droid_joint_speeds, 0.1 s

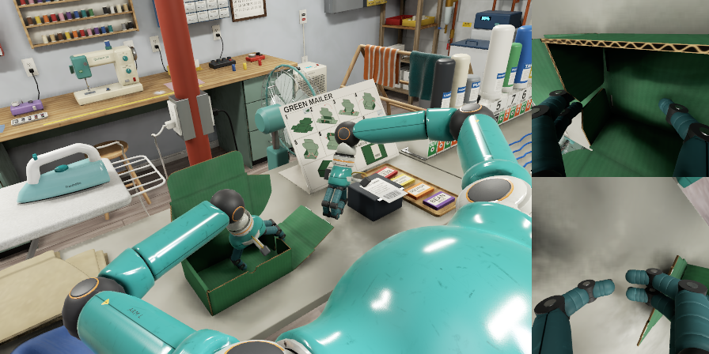R joints 94 82 -77 89 122 -76 -91, 500 -290 38, -18 40 -90, -35 83 44, 12, tips 0 -15 129, 12 14 131, -12 14 130. L joints 97 43 -66 102 72 -67 -13, 521 -53 43, 22 -41 -88, 12 91 -40, 100, tips 0 59 145, 12 -58 147, -12 -58 147. Torso joints 395. Base. Camera -115 323 674, 73 -47 -49, -59 -80 -9

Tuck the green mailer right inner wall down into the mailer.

[-0.09, -0.06, -0.01, -0.03, -0.04, 0.09, -0.03, 0.90, 0.000, 0.000, 0.000, 0.000, 0.000, 0.000, 0.000, 0.000, 0.000, 0.00, 0.00, 0.00, 0.00, 0.00, 0.00, 0.00, 0.14, 0.000, 0.000, 0.000, 0.000, 0.000, 0.000, 0.000, 0.000, 0.000, 0.000, 0.000, 0.000, 0.00]
